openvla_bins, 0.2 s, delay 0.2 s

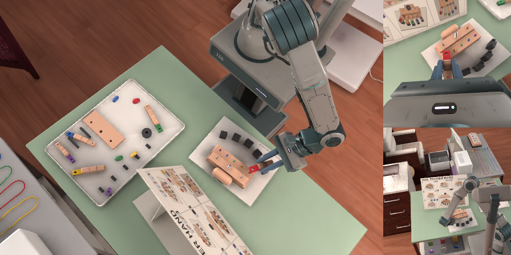R 220 116 1036, -68 48 55, -32 -88 36, 21. Base. Camera 1904, 7 -40 -91

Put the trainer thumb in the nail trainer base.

128 129 129 128 128 128 0 128 128 128
